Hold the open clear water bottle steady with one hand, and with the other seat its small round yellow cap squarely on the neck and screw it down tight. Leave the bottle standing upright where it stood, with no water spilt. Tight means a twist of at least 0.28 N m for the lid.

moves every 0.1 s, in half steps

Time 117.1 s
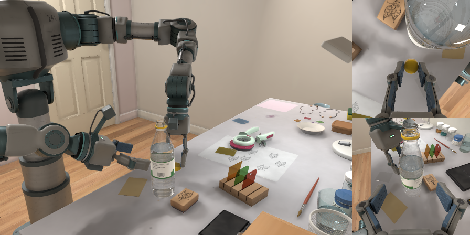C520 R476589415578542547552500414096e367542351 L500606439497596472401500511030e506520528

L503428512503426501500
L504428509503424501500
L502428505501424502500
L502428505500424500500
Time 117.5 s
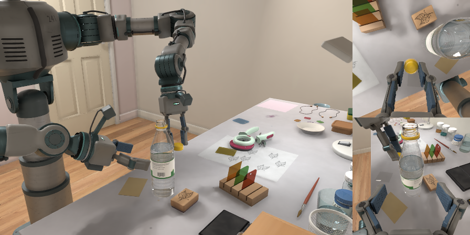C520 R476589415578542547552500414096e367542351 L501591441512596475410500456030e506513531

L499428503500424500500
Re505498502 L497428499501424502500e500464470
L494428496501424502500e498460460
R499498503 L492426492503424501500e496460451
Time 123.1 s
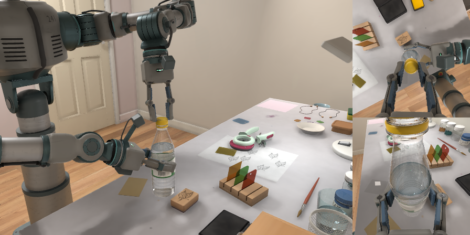C520 R491597424578542547552500414061e383551360 L491566422506596474403500478030e505504514

L502502499500600500500
L500502500498600501500
L500502500498602501500
L499502498500600500500e500520476
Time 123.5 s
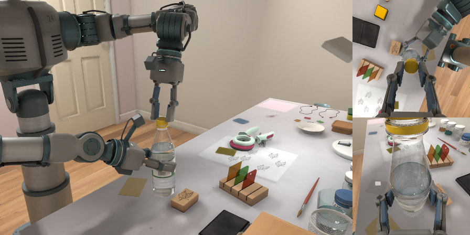C520 R491597424578542547552500414061e383551360 L492566422486596477414499550030e506508516

L498502496500600500500
L498502496500600500500
L498502496498600501500e494516446
L498502496498600501500
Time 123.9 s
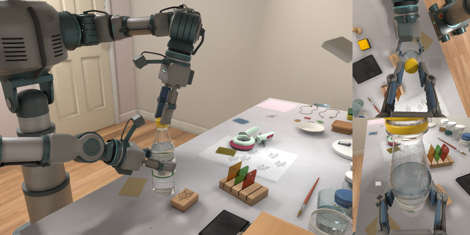C520 R491597424578542547552501414061e382551360 L492566422474596493471499596030e505511508

L497502497498598501500
L495502498500590500500e487508447
L495502498500578500500
L497502499500560500500
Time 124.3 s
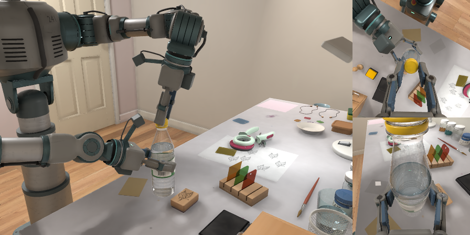C520 R491597424578542547552500414061e382551360 L492566421474596510533499594030e503512497

L497502499500540500500
L498502501498522501500
hold
hold
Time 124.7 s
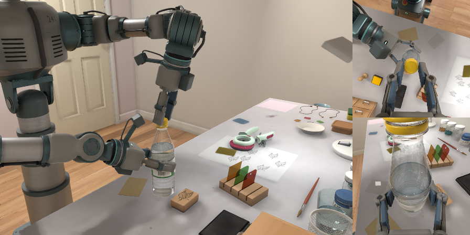C520 R491597424578542547552500414061e382551360 L492566421476596513546499589030e502513495

hold
L497502499500508500500
L497502499500518500500e494496487
L496502500500524500500
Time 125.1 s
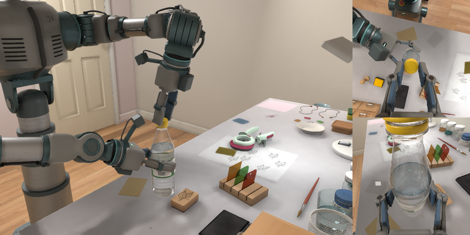C520 R491597424578542547552501414061e382551360 L492566421477596516553499585030e501512494

L496502500500526500500
L498504501500522500500
L498504501500518500500
hold
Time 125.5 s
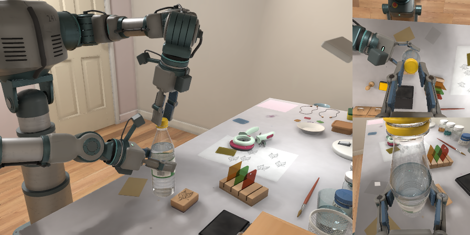C520 R491597424578542546551500414061e382552360 L492566421479596519564499577030e501512492

R496498500 L496504502500506500500
hold
hold
L498498501500500500500
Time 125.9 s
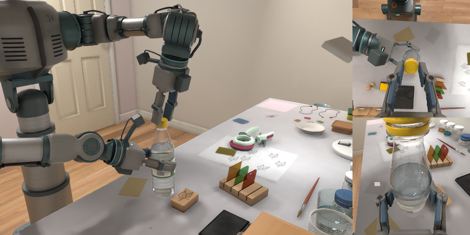C520 R491597424578541546551500414061e382552360 L492566421480596519565499576030e501512491

hold
hold
hold
L498496501500500500500
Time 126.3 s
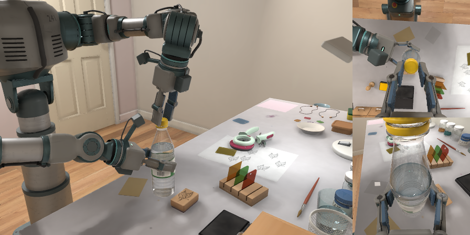C520 R491597424578542546551500414061e382552360 L492566421479596519564499577030e501512491

hold
hold
hold
R496498502500498500535 L496496502500502500525
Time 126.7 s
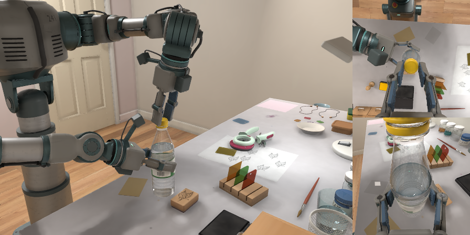C520 R491597424578542547551500414061e382551360 L492566421479596518564499577030e501512492

hold
hold
hold
L498498501
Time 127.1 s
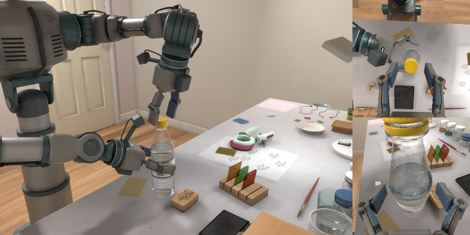C520 R491597423578542547552500415096e382551360 L492566421479596519565499576055e501512491

hold
hold
R492494497 L496494502
R483490492 L496488502500502500500
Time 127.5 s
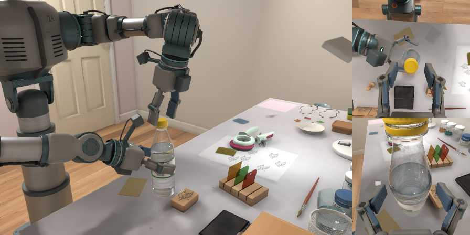C520 R490597423578542547552500415096e382550359 L492566421479596519565499576055e501512491

R464480483 L499472503
R446470471 L498452501500502500500
R433462462 L496436502
R427458458500500500500 L496430502
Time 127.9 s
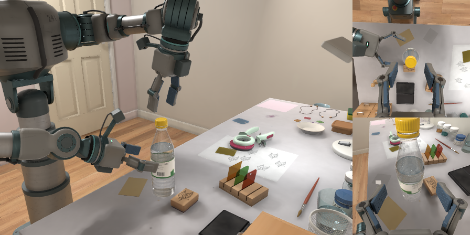C520 R479590416578542547552500414096e372545353 L492555421479596519566499576055e500508491

R435462465 L497438503
R449470474 L499452503e492470492
R469482485 L499470503e493474494
Le496488495
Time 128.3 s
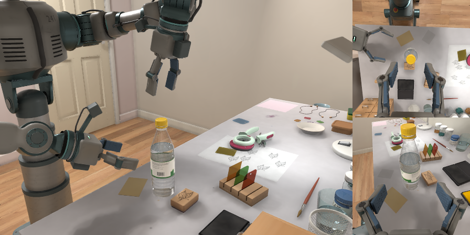C520 R469585410578542547552500414096e361538348 L491547421479596519565499576055e499502491

hold
R500498504
L499498503
hold
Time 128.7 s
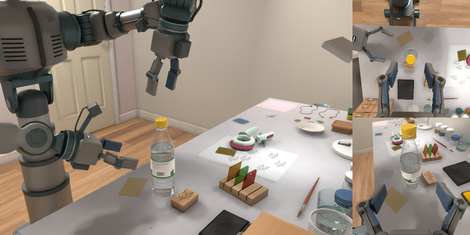C520 R469585410578542547552500414096e361537348 L492547421479596519565499576055e499501491

hold
hold
hold
hold
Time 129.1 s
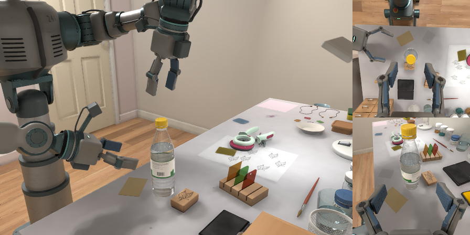C520 R469585410578542547552500414096e361537348 L492547421479596519565499576055e499501491

hold
hold
hold
hold
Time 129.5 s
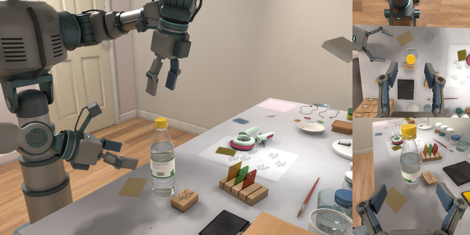C520 R469585410578542547552500414096e361537348 L492547421479596519565499576055e499501491

done
